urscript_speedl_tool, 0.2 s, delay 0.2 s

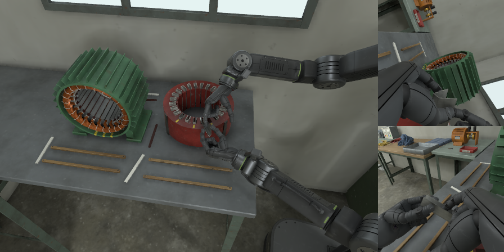R 95 571 528, 16 70 -69, -98 6 -17, 48, tips 13 -2 104, 13 81 105, 5 37 62, -8 34 55, -17 33 50. L 59 569 492, -35 -32 88, 93 -25 28, 7, tips 13 -26 104, 13 -54 104, 6 -37 54, -8 -35 48, -18 -35 44. Base. Camera 742, 0 75 67, 100 0 0

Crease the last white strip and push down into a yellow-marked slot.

speedl(in_tool([0.013, -0.005, -0.081, 0.00, 0.00, 0.00]), a=5) # right
rq_move(103) # right
set_thumb([0.000, 0.007, -0.003]) # right
set_index([0.000, -0.015, 0.000]) # right
set_middle([0.000, 0.000, 0.000]) # right
set_ring([0.000, 0.000, 0.000]) # right
set_little([0.000, 0.000, 0.000]) # right
speedl(in_tool([0.000, 0.000, 0.000, 0.00, 0.00, 0.00]), a=5) # left
rq_move(255) # left
set_thumb([0.002, -0.027, -0.010]) # left
set_index([0.004, 0.028, -0.011]) # left
set_middle([-0.001, 0.002, -0.010]) # left
set_ring([0.000, 0.002, -0.008]) # left
set_little([-0.001, 0.000, -0.007]) # left
set_base([0.000, 0.000, 0.00])
